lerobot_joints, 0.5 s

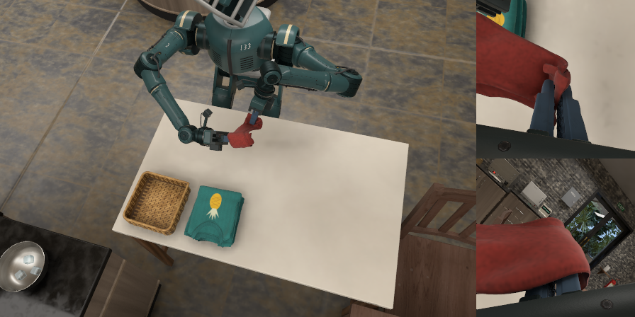R joints 112 7 -127 72 -109 -50 -9, 533 163 327, 1 98 19, 52 -16 84, 4. L joints 109 54 -73 116 -77 93 -29, 417 171 286, 33 -23 -92, -94 5 -35, 5. Torso joints 309. Base. Camera 1118 411 1407, -42 -20 -88, -28 96 -8
{"right_j1.pos": 112.3, "right_j2.pos": 6.8, "right_j3.pos": -126.7, "right_j4.pos": 72.0, "right_j5.pos": -109.1, "right_j6.pos": -50.0, "right_j7.pos": -9.3, "right_grip.pos": 3, "left_j1.pos": 109.1, "left_j2.pos": 53.8, "left_j3.pos": -73.4, "left_j4.pos": 116.1, "left_j5.pos": -77.1, "left_j6.pos": 92.8, "left_j7.pos": -29.2, "left_grip.pos": 5, "t1.pos": 308.6, "forward.pos": 0.0, "left.pos": 0.0, "turn_left.pos": 0.0}

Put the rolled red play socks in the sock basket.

{"right_j1.pos": 114.1, "right_j2.pos": 7.1, "right_j3.pos": -127.8, "right_j4.pos": 74.4, "right_j5.pos": -107.9, "right_j6.pos": -49.3, "right_j7.pos": 11.6, "right_grip.pos": 1, "left_j1.pos": 109.0, "left_j2.pos": 54.6, "left_j3.pos": -73.3, "left_j4.pos": 115.8, "left_j5.pos": -76.7, "left_j6.pos": 93.7, "left_j7.pos": -30.2, "left_grip.pos": 3, "t1.pos": 308.9, "forward.pos": 0.0, "left.pos": 0.1, "turn_left.pos": 0.0}
